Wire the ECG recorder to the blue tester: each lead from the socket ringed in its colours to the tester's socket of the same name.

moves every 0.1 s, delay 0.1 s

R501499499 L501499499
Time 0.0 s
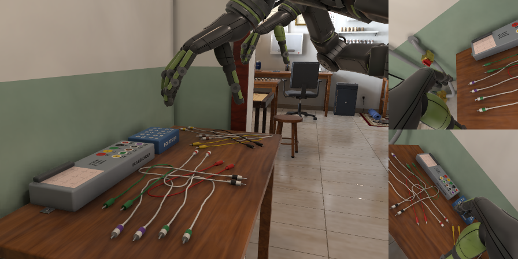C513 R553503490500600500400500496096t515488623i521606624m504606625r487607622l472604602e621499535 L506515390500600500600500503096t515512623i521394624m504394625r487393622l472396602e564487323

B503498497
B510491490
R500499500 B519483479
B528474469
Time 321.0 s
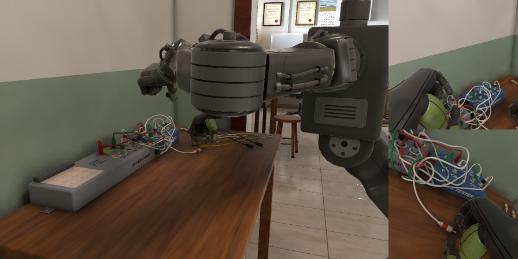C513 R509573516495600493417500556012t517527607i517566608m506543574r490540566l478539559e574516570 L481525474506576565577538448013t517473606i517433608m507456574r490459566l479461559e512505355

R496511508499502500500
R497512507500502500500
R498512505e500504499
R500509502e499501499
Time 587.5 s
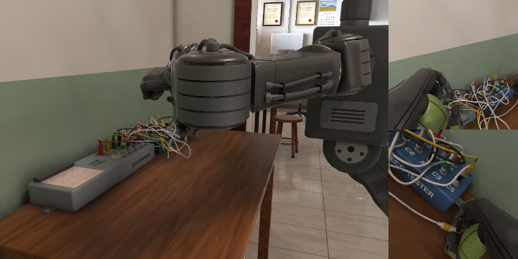C513 R494582558499600491401500512000t518535605i520556607m506544566r491541558l479540553e591513578 L482528470499576565581538456013t518473606i518434608m506457574r490460566l479461559e507508352

Rr499501498
hold
Rm500501499r499501499l500501499
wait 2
R504501498 Lt499506500i499494500
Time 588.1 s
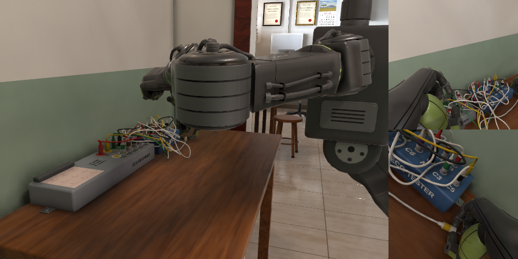C513 R494582558499600491401500512001t518535605i519556607m506544563r490542556l478541551e591513578 L482528470499576565581538456013t518473606i518434608m506457574r490460566l479461559e507508352

R507500496
R512499494
R517497491
R521495489
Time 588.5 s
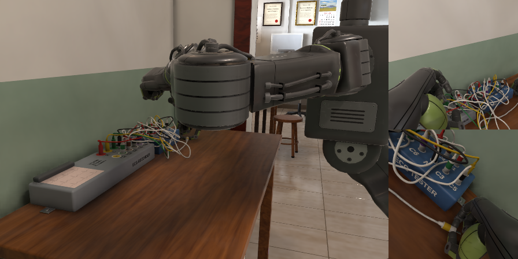C513 R496582557499600491401500512001t518535606i519556607m506545563r490542556l478541551e593513578 L482528470499576565581538456021t517479606i517428608m506457574r490460566l479461559e507508352

R521492488
R518489490
R514486491
R508481491498499499500
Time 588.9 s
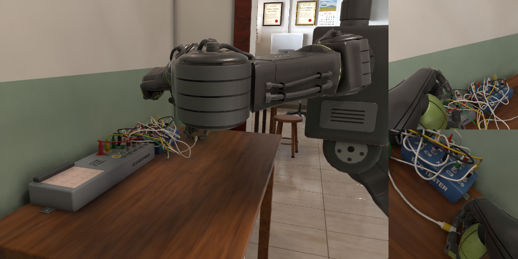C513 R505579553499600491401500512001t518535606i519556607m506545563r490542556l478541551e600512580 L482528470499576565581538456022t517479606i517428608m506457574r490460566l479461559e507508352

R502475489496498498500
R495470482492497495500
R490468473487497492500 L501499500
R485468463482495489500 L502501504
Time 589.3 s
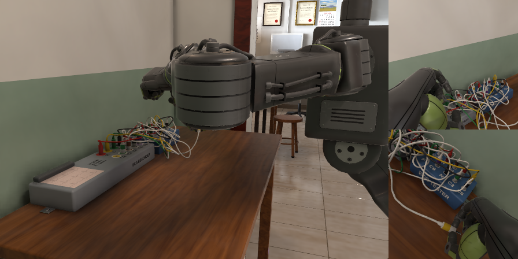C513 R506570547503599485401504509001t518535606i519556607m506545563r490542556l478541551e600509580 L482528470499576565581538456022t517479606i517428608m506457574r490460566l479461559e507508352

R482472455478494486500 L504503509
R481478450476494485500e455501485 L508506518
R481484449476494485500e453504481 L511509527
R482486451477494485500 L515512535e478512537
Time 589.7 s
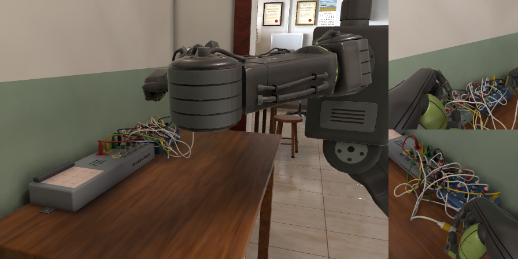C513 R500558528523587458403524497001t518535606i519556607m506545563r490542556l478541551e584507576 L484529475499576565581538456022t517479606i517428608m506457574r490460566l479461559e504510356

R483486453478494485500 L516513539
R485486458481495486500 L516511538
R488488465485496488500 L514511532
R492490476489497492500 L510507522501500500500
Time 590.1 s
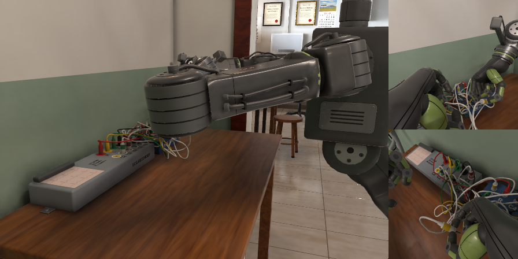C513 R493551507545563437412542478001t518535606i519556607m506545563r490542556l478541551e566511566 L489535490499576565581538456022t517479606i517428608m506457574r490460566l479461559e495516373

R496494485493498495500 L507503513
R499496492 L504501506
R501498497499500500500
hold
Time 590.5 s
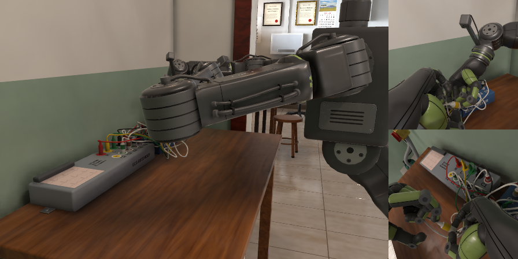C513 R490548499553551432417546470001t518535606i519556607m506545563r490542556l478541551e559513560 L492537497500576565581538456022t517479606i517428608m506457574r490460566l479461559e493520381

hold
hold
hold
L499501500499500501500t501495500i501505500
L496504502498499501500
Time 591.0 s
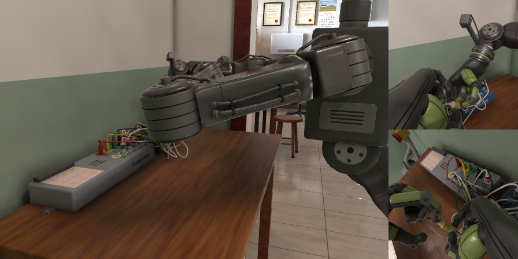C513 R490548499552551431416546470001t518535606i519556607m506545563r490542556l478541551e560513560 L492537497499576565581538456022t517479606i517428608m506457574r490460566l479461559e493520381

L494507503497499502500t500496500i500505500
L493509504496499502500t500498500i500503500e498498508
L495509505497498502500e497498508
L499507506t500498500e498502508
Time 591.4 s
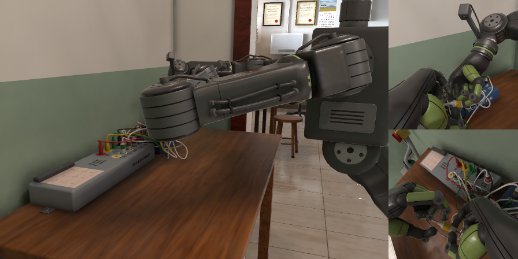C513 R490548499552551431416546470001t518535606i519556607m506545563r490542556l478541551e560513560 L489541499497579561581538456014t517474606i517434608m507457574r490460566l479461559e493520383

L501505505t500500499i501502499e499503506
L501503503t500497498i501505498m500500498r500500498l500500498e500503504
Lt500499500i500501500m500500501r500499500l501500500e500502501
Lt500496499i500503499m500500499r500500499l500500499
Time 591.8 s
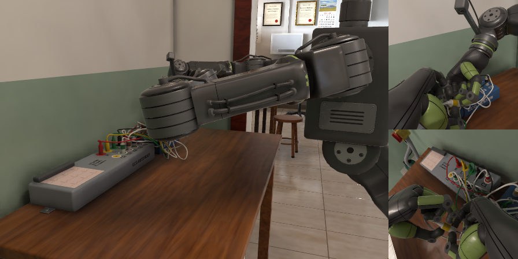C513 R490548499552551431416546470001t518535606i519556607m506545563r490542556l478541551e560513560 L489544501496579561581538456010t517472605i518437606m507456573r490460565l479461558e492521385

Lt500501501i499497501m500500502r500500501l500500501
Lt500501501
Li500503501
Li500504501
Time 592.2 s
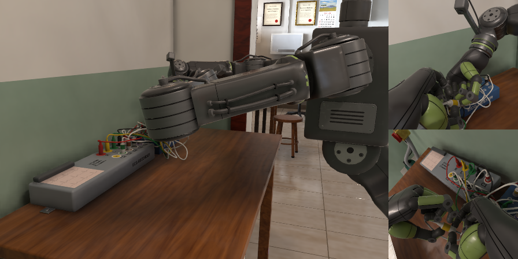C513 R490548499552551431416546470001t518535606i519556607m506545563r490542556l478541551e560513560 L489544501496579561581538456011t517471606i518435607m507457574r490460566l478461559e492521385

Li500505500
Li500505500
Li501505500
Li500505500
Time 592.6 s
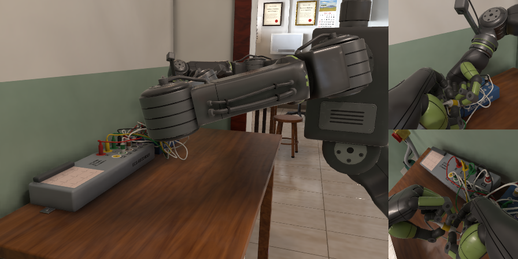C513 R490548499552551431416546470001t518535606i519556607m506545563r490542556l478541551e560513560 L489543501496579561581538456008t517472606i518441608m507457574r490460566l478461559e492521385

Li500505500
Li500505500
Li501505499
Lt501496499i501503498
